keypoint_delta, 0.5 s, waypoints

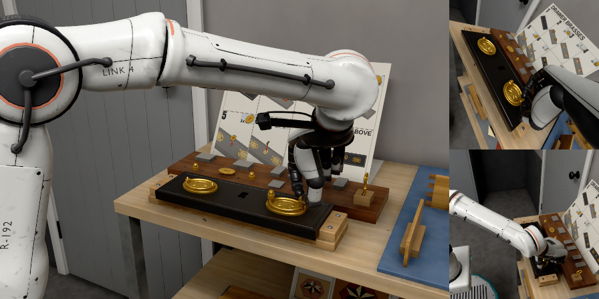R 140 409 753, 0 100 0, -3 0 100, 0, tips 20 53 155, 29 79 157, 9 63 101, -14 59 91, -30 57 82. Base. Camera 471, -1 37 93, 100 3 0

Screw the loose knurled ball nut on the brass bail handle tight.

R499500500499500495499500504t505494500i496505500m500500500r500500499l500500500 B500500500
